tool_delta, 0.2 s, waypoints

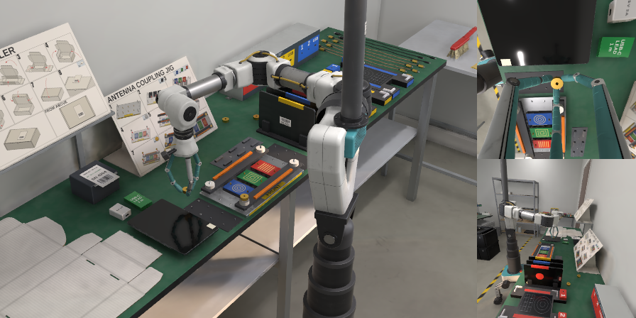R -169 1289 1780, 0 100 0, -33 0 94, 21, tips 0 -16 200, 14 9 200, -16 9 200. Base. Camera 1368, 0 55 84, 100 0 0

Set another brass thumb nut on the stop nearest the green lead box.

R463525501500500442485t500507498i490495497m510495497 B500500500
